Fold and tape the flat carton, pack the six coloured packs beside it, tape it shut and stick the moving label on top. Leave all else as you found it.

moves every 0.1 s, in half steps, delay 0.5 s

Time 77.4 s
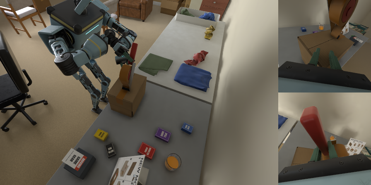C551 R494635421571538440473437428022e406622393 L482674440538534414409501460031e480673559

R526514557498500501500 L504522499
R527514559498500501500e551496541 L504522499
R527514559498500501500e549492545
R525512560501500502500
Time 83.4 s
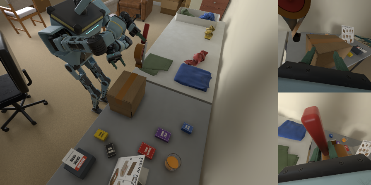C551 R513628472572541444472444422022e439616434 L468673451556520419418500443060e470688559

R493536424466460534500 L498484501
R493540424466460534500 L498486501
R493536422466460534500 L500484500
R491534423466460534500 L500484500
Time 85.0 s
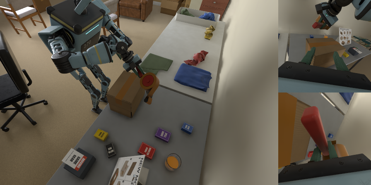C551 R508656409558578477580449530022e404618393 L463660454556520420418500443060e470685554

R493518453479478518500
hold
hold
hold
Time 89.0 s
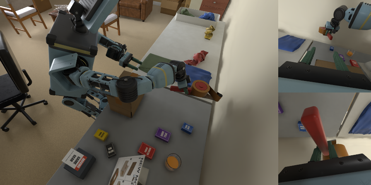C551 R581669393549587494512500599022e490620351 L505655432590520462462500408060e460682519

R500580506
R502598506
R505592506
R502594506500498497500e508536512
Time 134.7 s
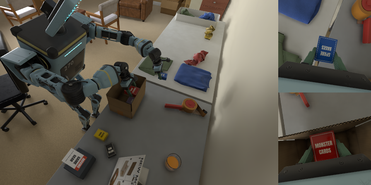C551 R494693405535593486463500407068e424634354 L552701458536593490473500404052e475649514

R499510498499500498500
hold
hold
hold
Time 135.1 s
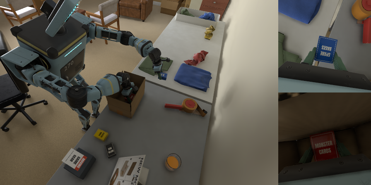C551 R494715405533593487463500407068e424646356 L552701458536593490473500404052e475650514

R501454502
R501408502
R501384502e501434486
R497392500e501436489
R500390500e499440493
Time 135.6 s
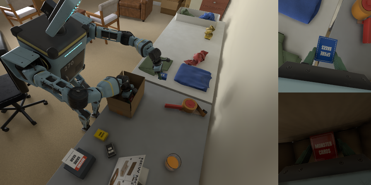C551 R494718404534593487463500407082e424648357 L552701458536593490473500404052e475649514

R500394500500500500503e497446497 L500498500
R500396497e496444498 L499488498500502500500
R496414493501500502511 L493478495500508500500
R493444482500498503500 L485448486500516500500
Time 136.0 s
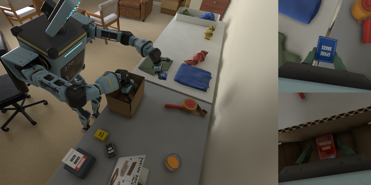C551 R494703405535593487464500407082e424640355 L552701458536593490473500404052e475649514

R491468474500496503509 L477416480500524500500
R488482468500494503500 L473400475500530500500
R486486462500494503504 L471402475500532500500
R481490453500490503500 L460420466500536500500
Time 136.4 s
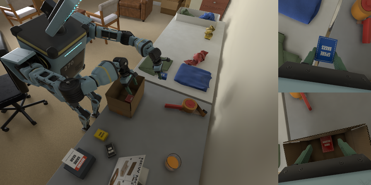C551 R494679404535593486464500407085e424627353 L552700458536593490473500404052e475649514

R475494440500486506500 L448442455500538500500
R467498422499482508500e455498441 L435468443500542500500e503488497
R463500408499480511500e445498436 L425486435500546500500e502496493
R458500399499476511500e439504436 L419496430500550500500e501504486
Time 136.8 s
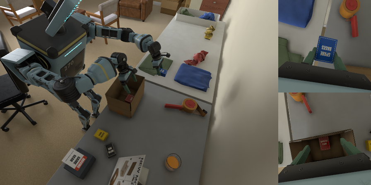C551 R492671399534593487466500406102e421623349 L548684454534593484457500410052e476643517

R458500399499476511500e437506443 L416498427500550500500e500506479
R458504399498476513500e438506450 L416502430500548500500e501508473
R459502401498476513500e442504458 L417500432500548500500e501506467
R459500401499476511500e443504462 L417500432498548501500e500506463
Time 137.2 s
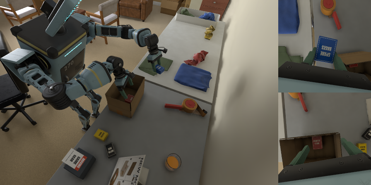C551 R487669387531595491476498403106e413623339 L537671444528593475433500426052e476638517

R456500398499476511500 L416500430498550501500e499504456
R458500399499476511500 L417498432500550500500
R458502399498476513500 L416500433500550500500
R459504401498476513500 L418500436500546500500
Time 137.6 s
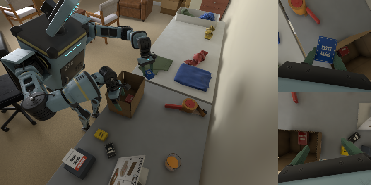C551 R478669365524597495494496400106e400624326 L519671429517593467411501455052e476639513

R460512405498476513500 L422500438500544500500
R465532419499478511500 L433500447500536500500
R473554436499480508500e479514491 L448500458500528500500
R479578452498482507500 L463502469498520501500
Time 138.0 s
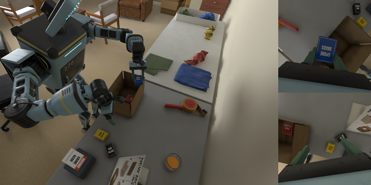C551 R469669343516599498513496401106e387625318 L501671413504593463400500491052e476640504

R483594462498484507500 L471500475498512501500
R485602468498486507500 L473500478500508500500
R487596469498488507500 L476500481500508500500
R491558481498492504500 L485500489500506500500
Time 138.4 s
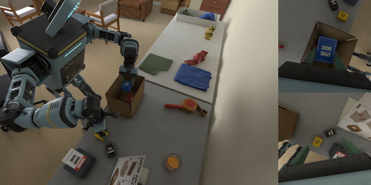C551 R461673323507600500531498405106e380628315 L484671400492593464403500523052e474641492

R498518494 L495500497
hold
hold
Le503490503
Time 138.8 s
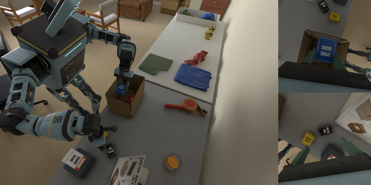C551 R457692314502600501543500410106e378634314 L477671394487593465406500534052e472641486

Le505472509
Le506458510
Le506450510
Re500494500 L500500500e504450507
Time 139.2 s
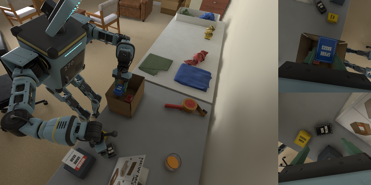C551 R456699311500600500546500411106e379637314 L475671392486593465407500537052e472641484

R500500500 L500500500e501448507
L498500501e498448504
Le496450501
Le493446501
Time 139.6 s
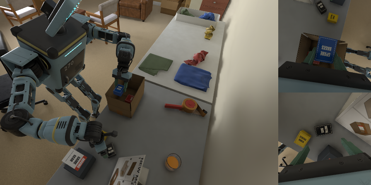C551 R456699311500600500546500411106e378637314 L475671392487593465407500537052e473636486

Le492446497
hold
hold
hold
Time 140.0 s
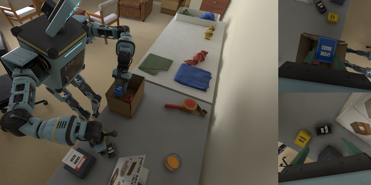C551 R456700311500600500546500411106e379636314 L475671392487593465407500536052e473625487

hold
R512522505500504500500 L504522505500498500500e503506503
R523542512500508500500 L508548509500494500500e505514509
R518548508 L507574508e507530505
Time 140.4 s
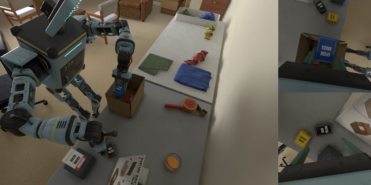C551 R456700311500600500546500411106e379636314 L475671392486593465407500536052e472618487

R507538502 L503586503500498500500e506544498
R500538500 L497596500e503552495
R500534500 L499596498e501550492
R500534500 L502598499e499552490
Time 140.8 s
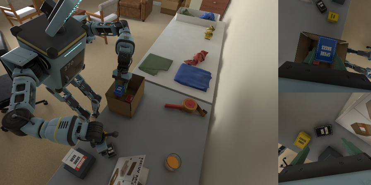C551 R457703312500600500544500410106e380637315 L476675393487593465406500535052e472618488

R499536498 L500600500e496556490
R500534500 L500594500e494554490
R500536500 L502586499e492550488
R500542500 L500570500e492542491
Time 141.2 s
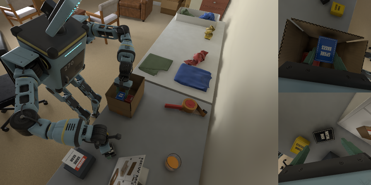C551 R459711313500600500543500410106e383641316 L476694394487593465406500534052e473627488

R500540500 L500546500e495528494
R500526500 L500522500e496514495
L498510501e499506498
hold
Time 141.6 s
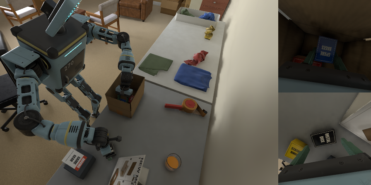C551 R459719313500600500543500410106e384644317 L476715394487593465406500534052e472638485

R500500500500500500460 L498500501500500500515
R500500500500500500460
R500500500500500500460
R500500500500500500460
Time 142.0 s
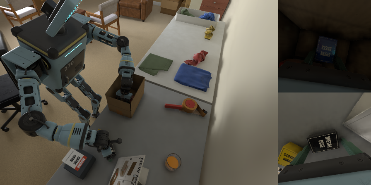C551 R459726313500600500543500410106e385648318 L476724394488593465406500534052e471646483

R500500500500500500490
R500500500500500500490
R500500500500500500490
hold
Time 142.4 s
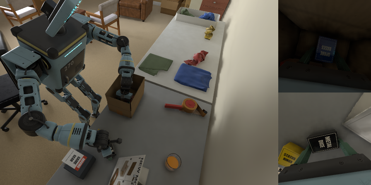C551 R459726313500600500543500410081e385647318 L476724394488593465406500534067e471645484

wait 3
R500488500 L500454500
R500476500 L500408500
R500466500 L500388500e510432515
R498470501 L498392501e506434513
R500470500 L500390500e502436511
R500470500 L501390502e501440510
R500468500 L501392502e498444507
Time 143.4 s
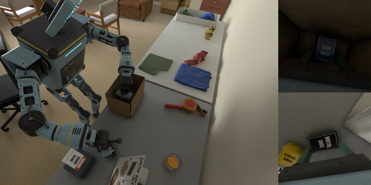C551 R459725313500600500543500410079e385647318 L476721394488593465406500534067e472643484

R500466503 L500402506e497450508
R502444506500496500500 L500422518503500500500
R503424513500492500500 L502458536504500499500
R506404519500488500500 L504482547506500498500
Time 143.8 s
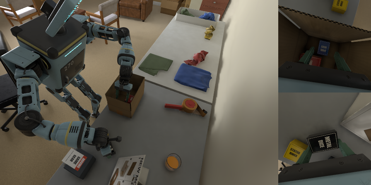C551 R459719313500600500543500410079e384644317 L476696394488593464406501534067e473629487

R506396522500486500500e500456497 L503494556506498498500
R506394522501486502500e504454502 L504500560507498499500
R504392523501486502500e505456503 L504500560507498499500
R506398529500486500500 L504500560506500498500
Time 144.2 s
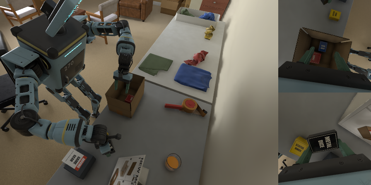C551 R459710313500600500544500410079e383641316 L476675395488593465406500533067e473618490

R509414537500484500500 L504504563507500499500e501488547
R514436556500482500500 L505498564509498498500
R519462576500480500500 L505500570509498498500
R523486594501478502500 L505502573509498498500
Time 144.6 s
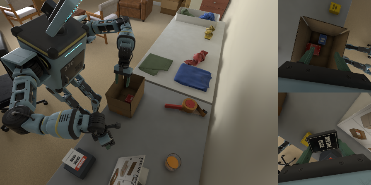C551 R460688317500600500552500415079e382632316 L477673407490595469405500532067e474615500

R527494604501476502500e542492524 L506498574509498498500
R526498607500476500500e545490527 L506498574509498498500
R525498608500476500500e549494532 L506500577509498498500e489492560
R525502608500476500500e554496538 L506500577509498498500e487492559
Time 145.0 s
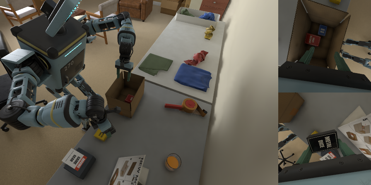C551 R462669326500600500562500422079e385625317 L478673420491596474405500531067e474612510

R525500608502476499500e555496542 L504498575509498498500e484494558
R525500608502476499500e555496545 L504502575509498498500e486498557
R525500605500476500500e554496551 L504500575509500498500e482500555
R524500601500478500500e553498555 L506498580510500496500e476502558
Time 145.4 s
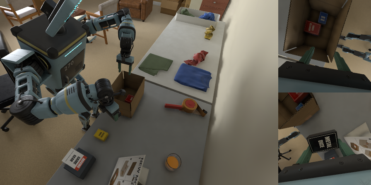C551 R467667348500600500575500434079e394623322 L479673436493598479405500530067e473611523

R523502594502480499500e547498554 L507498581510498496500e472502559
R519508576502484499500 L505500591510496496500e470506563
R514514559500488500500 L505498601512498495500e462510572
R511516549500492500500 L509498608513498497500e458518576
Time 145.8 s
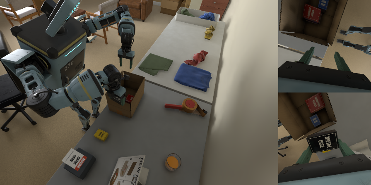C551 R472667371500600500586500449079e406622331 L479673453495599485404500528067e470610536

R508518540500494500500 L508500604513498497500e455516570
R506508522 L504500565509498498500e472510540
R501504507
hold
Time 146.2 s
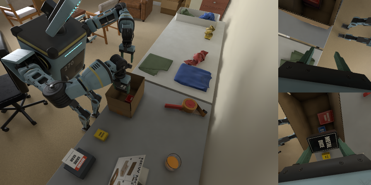C551 R477668391500600500592500462079e416622343 L480672471498600492404500527067e464611550

hold
R511500538
R524500577
R529502594
